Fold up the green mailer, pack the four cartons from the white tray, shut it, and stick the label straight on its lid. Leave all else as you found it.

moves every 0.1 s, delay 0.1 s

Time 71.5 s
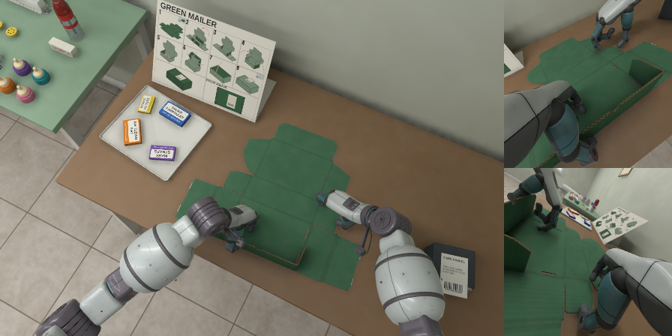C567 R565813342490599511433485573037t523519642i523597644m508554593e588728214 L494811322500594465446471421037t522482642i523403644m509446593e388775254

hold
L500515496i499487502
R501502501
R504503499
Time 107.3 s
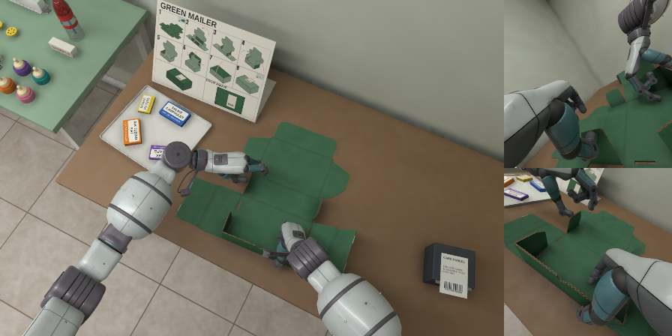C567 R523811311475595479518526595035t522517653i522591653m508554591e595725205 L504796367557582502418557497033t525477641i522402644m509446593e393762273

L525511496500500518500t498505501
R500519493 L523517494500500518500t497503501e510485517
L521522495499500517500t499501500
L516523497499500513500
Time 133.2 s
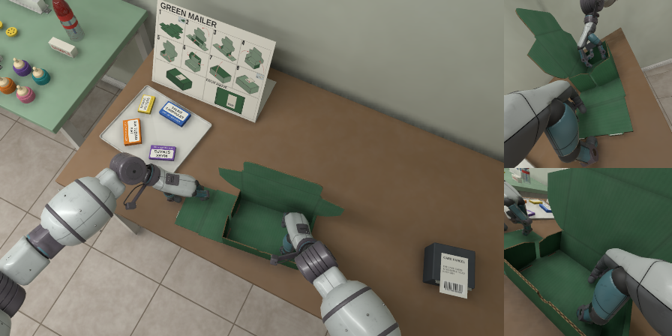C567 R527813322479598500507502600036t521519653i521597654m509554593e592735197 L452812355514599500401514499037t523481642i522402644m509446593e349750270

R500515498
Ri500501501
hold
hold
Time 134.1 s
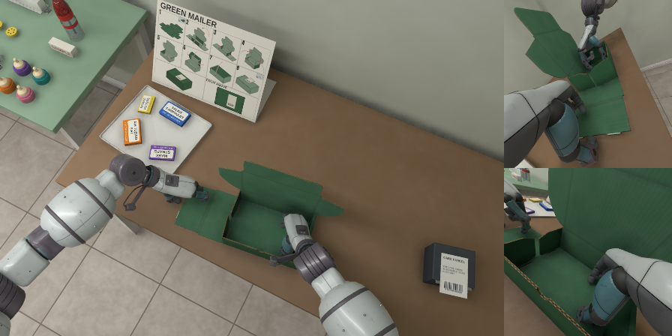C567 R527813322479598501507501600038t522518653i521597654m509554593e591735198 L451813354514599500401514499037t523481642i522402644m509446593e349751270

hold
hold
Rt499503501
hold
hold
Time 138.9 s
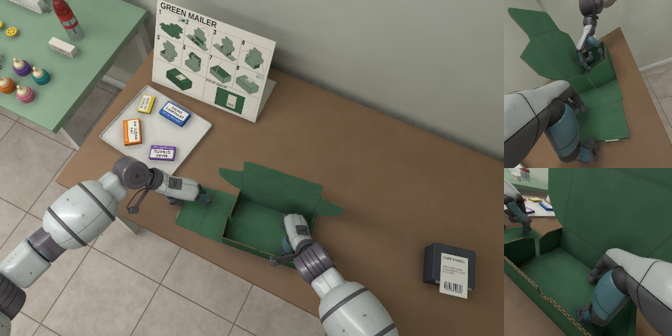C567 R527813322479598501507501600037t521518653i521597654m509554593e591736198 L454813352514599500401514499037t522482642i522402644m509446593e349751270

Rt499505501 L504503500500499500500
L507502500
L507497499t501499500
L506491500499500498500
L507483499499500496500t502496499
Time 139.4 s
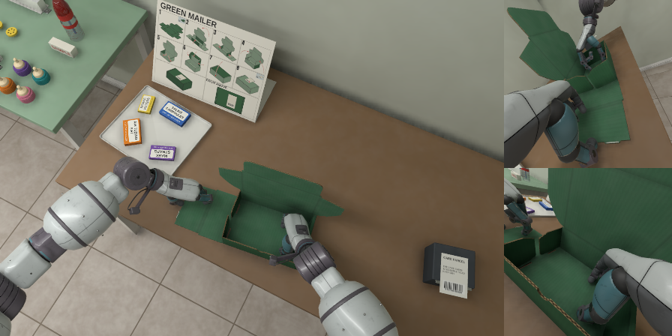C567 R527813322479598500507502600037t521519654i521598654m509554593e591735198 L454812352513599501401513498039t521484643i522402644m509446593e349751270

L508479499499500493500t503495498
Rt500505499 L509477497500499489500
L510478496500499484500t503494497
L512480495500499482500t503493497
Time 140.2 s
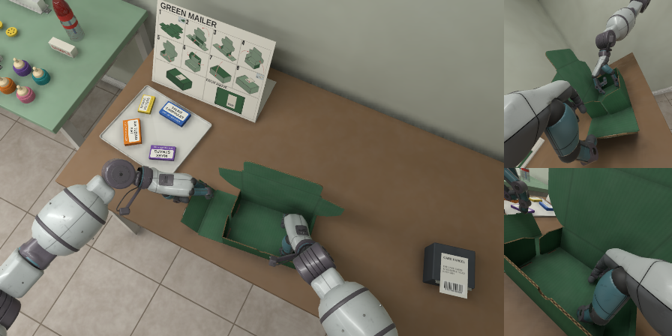C567 R527813322479598501507501600037t521519653i521598655m509554593e591736197 L461794348545589501411545498033t524477639i522402644m509446593e347757261

L487501509500500509500t501502502
L479510513500499517500t499503502
Ri500502500 L480523512500500519500t498504501
L486535508499500518500
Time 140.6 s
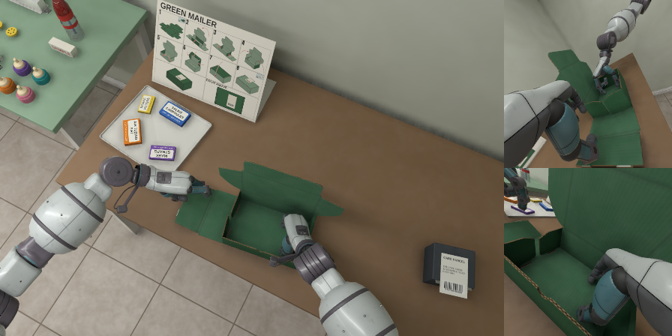C567 R527813322479598501507501600037t521518653i521597655m509554593e591736197 L456796351533594501406533498035t524479641i522402644m509446593e344751266

L492538507500500515500
L498536504500500511500
Rt500505500 L501531501500500507500e508502504
L502519501e504501503
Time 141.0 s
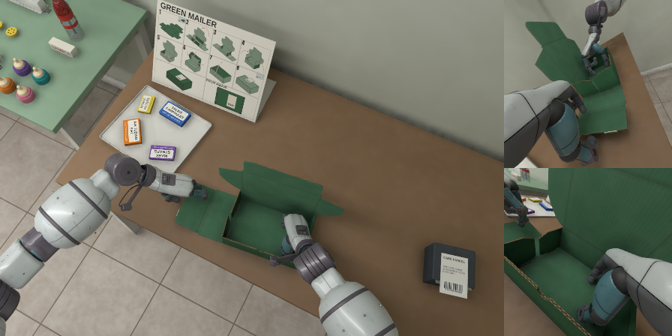C567 R527813322479598501507501600037t522518653i522597655m509554593e591736197 L451810353516599500401516498037t523481642i522402644m509446593e348751269

hold
L504503500
L507502499
L509503498
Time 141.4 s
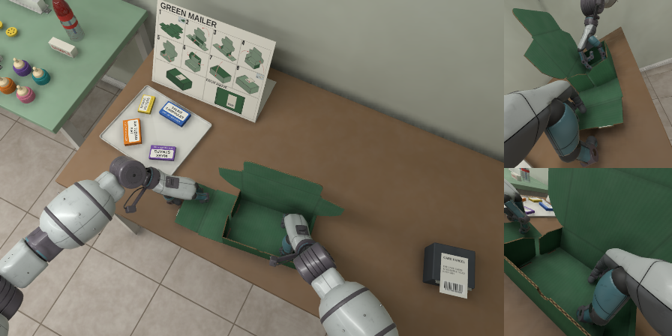C567 R527813322479598501507501600037t522518653i522597655m509554593e591736198 L452813353514599501401514498037t523481642i522402644m509446593e348751269

Rt501505500 L508501499
L507495499
Ri499502500 L504487500500500498500
L503479500500500495500
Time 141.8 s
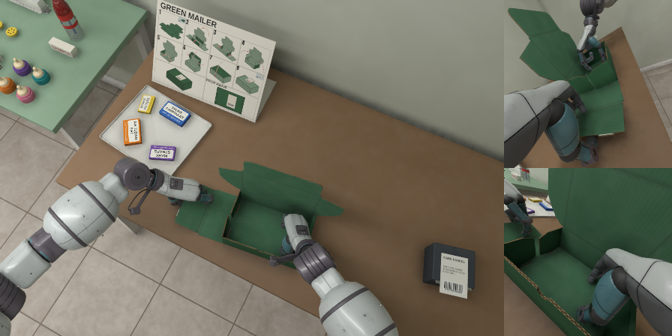C567 R527813322479598501507501600037t522518653i522597655m509554593e591736198 L455811351514599501401514498037t522481642i522402644m509446593e348751270

L504475500499500492500
L507471498499500488500
L509469498499500486500
L510469496500500485500
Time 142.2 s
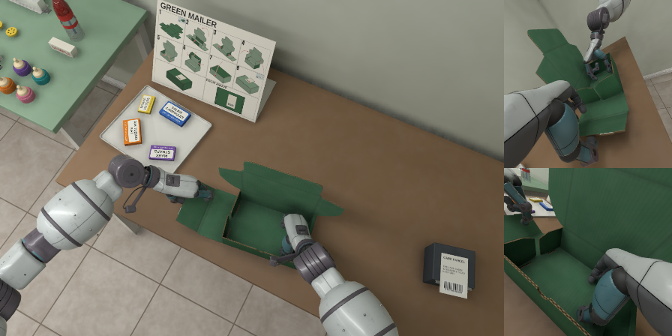C567 R527813322479598500507501600037t521518653i521597654m509554593e591736198 L457801351524597501403524498037t522481642i522402644m509446593e346751268

L512470496500500485500
Rt502505500 L514471495500500483500
L517472494499500482500
L522473492499500482500
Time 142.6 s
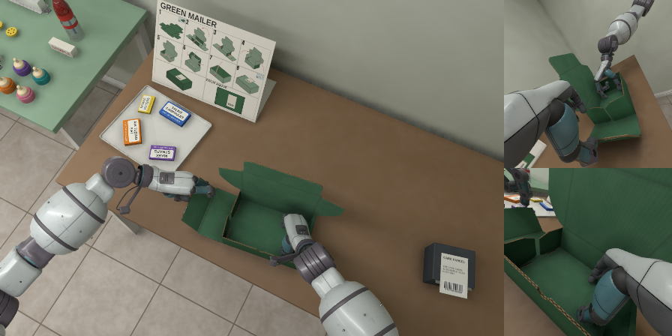C567 R527813322479598500507501600037t521518653i521597654m509554593e591736198 L463787348547588501412547498038t522482642i522402644m509446593e346756262

L528475490500500484500
L534481489500500490500t501498500e515511495
Ri500502501 L539486489499500497500
L542492488499500504500
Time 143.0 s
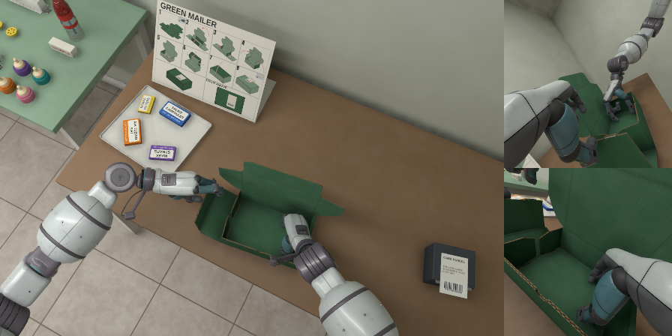C567 R527813322479598500507501600037t522518653i521598654m509554593e591735198 L475776343562579501421562499037t522482642i522402644m509446593e352760260

Rt502505501 L543499487499500509500
L543502487500500512500
L542505489500500513500
Rt503505500i500502500 L539510490500500512500t500501501
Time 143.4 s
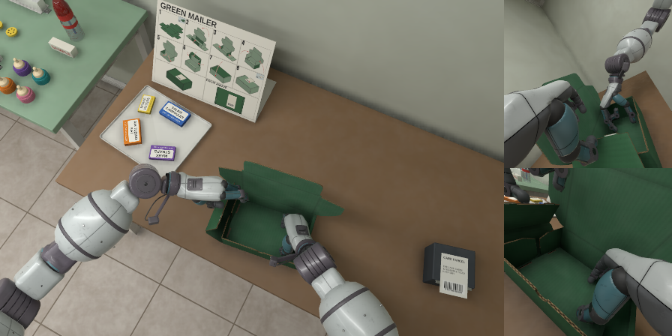C567 R527813322479598500507501600037t522519654i521597655m509554593e591735198 L491775338551586501414551498036t523480642i522402644m509446593e358757269

L531512492500500511500
L510504499500500505500
Ri499502500 L489495506500500500500
L484494508500500497500
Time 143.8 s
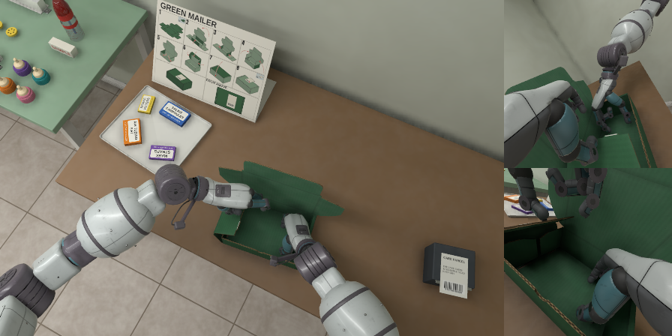C567 R527813322479598500507501600037t523519654i522597655m509554593e591735198 L500778336540591501409540498036t523481642i522402644m509446593e362755273

Lt500501500
Rt502504499
R500515499 L502502502
hold
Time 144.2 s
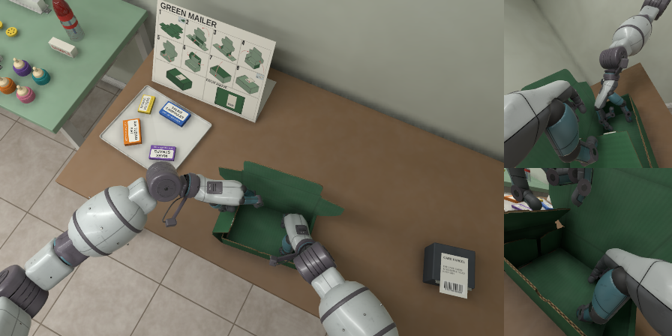C567 R527813322479598500507501600037t522518653i521597655m509554593e591735198 L496776336542591501409542498037t523482642i522402644m509446593e361755272

hold
Ri499502500
L500502503
hold
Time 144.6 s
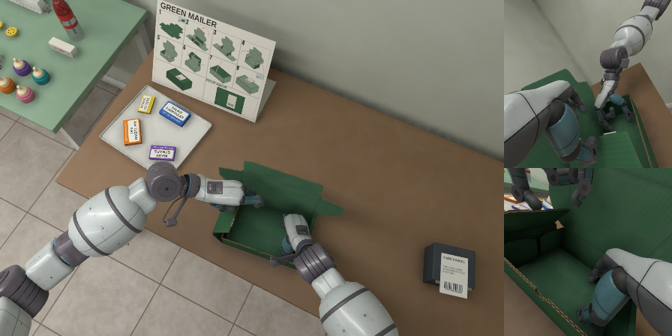C567 R527813322479598501507501600037t522518653i521597655m509554593e591735197 L496776336543591501410543498037t523482642i522402644m509446593e361755272

Lt500500499
hold
hold
hold
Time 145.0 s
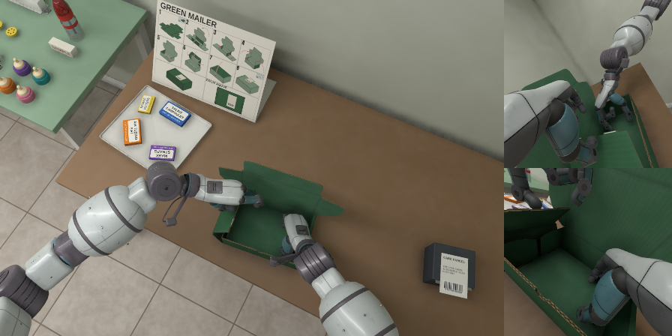C567 R527813322479598501507501600037t522518653i521598654m509554593e591735198 L496776337543591501410543498037t523482641i522402644m509446593e360755272

Rt502505501 L482498508500500497500
L463495515500500494500t500500501
L449496520500500494500
L449501520499500495500
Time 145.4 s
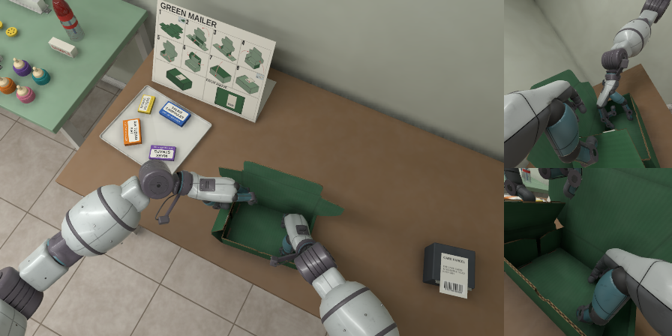C567 R527813322479598500507501600037t522519654i521598655m509554593e591735198 L487774340547588501412547498037t523482642i522402644m509446593e353754269

L451510520499500499500
L453518519499500502500
Rt503504500 L452519516500501504500e476489494
L448519513500501504500e473487493
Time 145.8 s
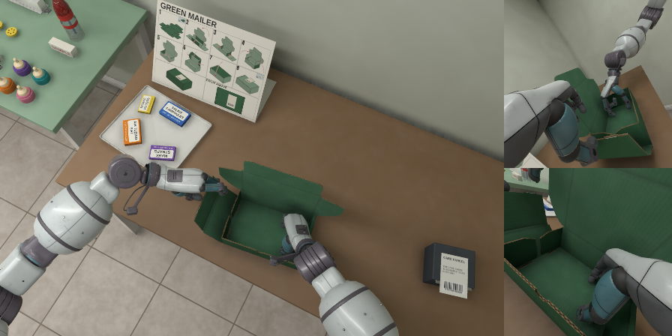C567 R527813322479598500507502600037t522519654i521598654m509554593e591735198 L470776346549587501413549498037t523482642i522402644m509446593e346753265

L446517510500501504500
L445518508499502505500
L446517508499502505500
Rt503504499i500501500 L450516509500502504500
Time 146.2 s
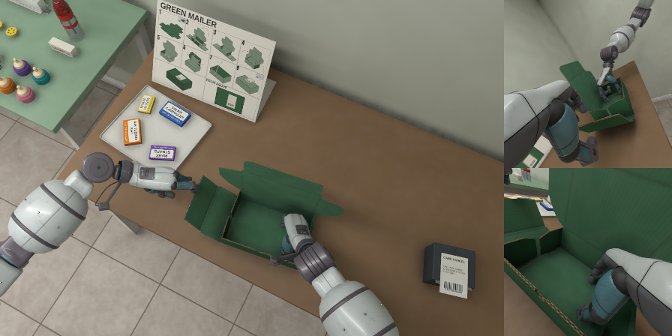C567 R527813322479598500507501600037t522519654i521598654m509554593e591735198 L445784349543590500410543500037t523482642i522402644m509446593e334747261

L467512506
hold
L500502501499500501500
L502501502
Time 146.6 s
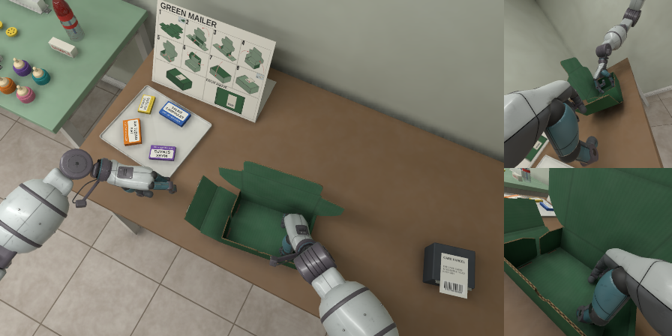C567 R527813322479598501507501600037t522518653i522598654m509554593e591735198 L434787350542591500409542502037t523482642i522402644m509446593e331746259

hold
Ri499501501 Li500499501
Rt502505501 Lt501507505i499491506
Lt503517510i499480510
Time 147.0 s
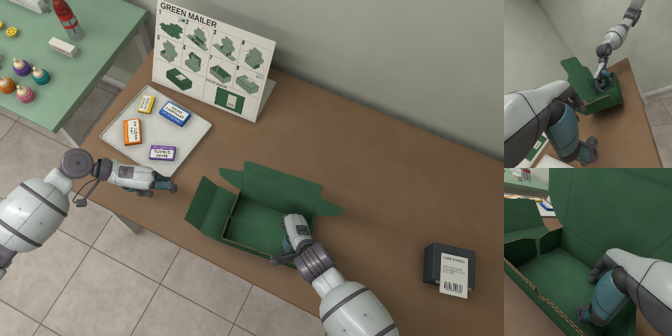C567 R527813322479598501507501600038t522518653i522597654m509554593e591735198 L434787351541591500409541501037t523482642i522402644m509446593e331745260

Lt498525510i499477508
Lt496523504i500483503
Rt502504500 Lt498514500
Lt500507498i501494498
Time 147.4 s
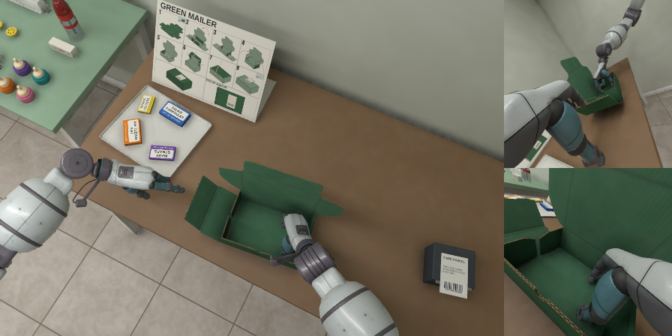C567 R527813322479598501507501600037t522519654i521597655m509554593e591735198 L434787351541591500409541501076t522507653i521376654m509446593e331745260

hold
Ri499502500 Li500497499
hold
hold
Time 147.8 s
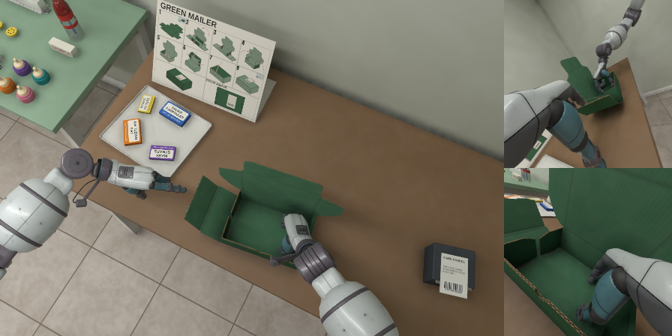C567 R527813322479598501507501600037t522519654i521597655m509554593e591735198 L434787350541591499409541501086t522514651i522370652m509446593e331745260

hold
Rt502503500
hold
hold
Ri500502500
hold
hold
Rt501503500
Ri499502500
hold
hold
hold
hold
Rt501502500
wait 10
L505510501500501500500t500494502i500508502
Ri500502501 L509517500500503500500t500491502i500512502
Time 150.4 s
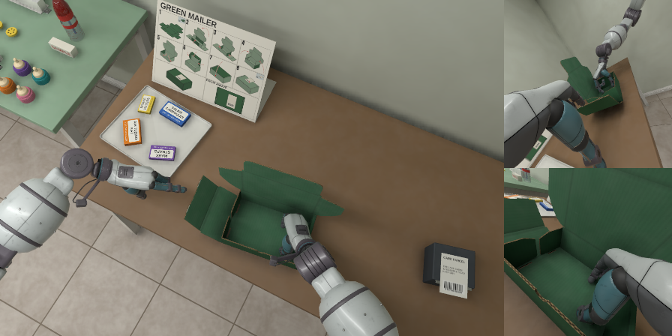C567 R527813322479598500507501600037t522519653i521597654m509554593e591735198 L434787351541591500409541501085t522514651i521371653m509446593e331746260

L513522499499504500500t500488501i500513501
L513520500499504500500t500489500i500511500
L512521500500503500500i500510500
L513520499500503499500i500510500
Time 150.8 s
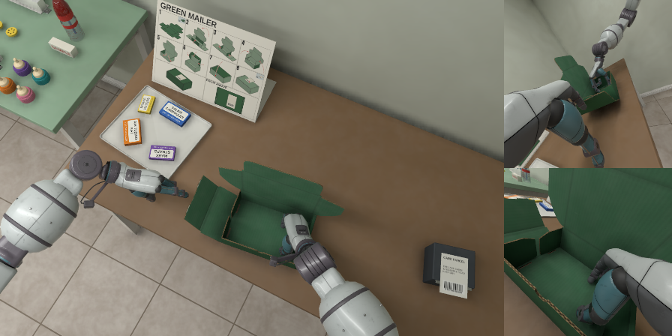C567 R527813322479598501507501600037t522518653i522597655m509554593e591735197 L438795350541591497409541506062t522499656i522388655m509446593e337750261

L517515498499504496500t500498498i500511500e515509503
L522509497499505493500t500495500i500511500
Ri499503500 L525505497499505491500t500492500i500510500
L525504497498505490500t500490500i500505500
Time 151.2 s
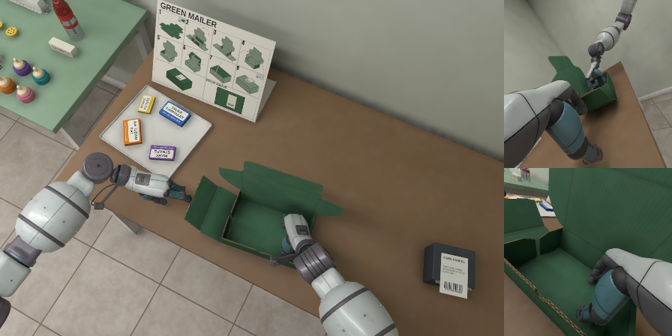C567 R527813322479598501507501600037t522518653i522597655m509554593e591736197 L446799348547588494413548511051t522495653i522401655m509446593e345754262

L525501497498505488500t500489500i500503500
L524500497497506487500t500489500
Ri500503500 L524498496497506487500t499498500i500504500m500500499
L523496497497505488500t500491499i501513498m500500497
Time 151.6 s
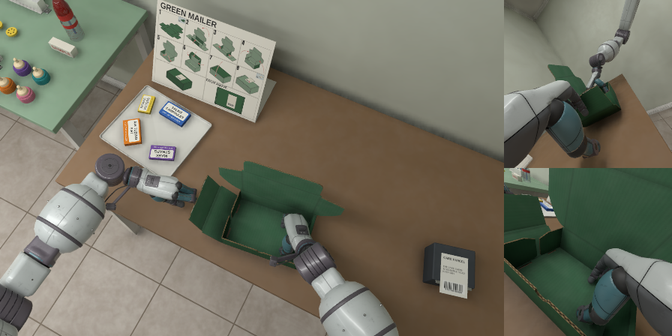C567 R527813322479598501507501600037t522519653i521597655m509554593e591736198 L455799346559580488422560515037t522483653i522406655m509446593e353759263

L524495496497504490500t501482497i503521496m500501496
Rt500502500 L524495496497503491500t501479497i502518496m500500496
L525495494498503493500t499503501i498486502m500500503e516505502
Ri499503500 L523496493498502495500t499511502i497476503m500500503
